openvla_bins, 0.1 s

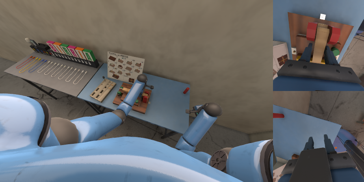R 432 179 684, 15 37 92, 12 92 -38, 38. L 41 29 865, -1 53 85, -33 80 -50, 42. Base. Camera 870, 0 -54 -84

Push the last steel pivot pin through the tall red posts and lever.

128 128 128 128 128 128 103 128 127 126 128 128 128 115 128 128 128
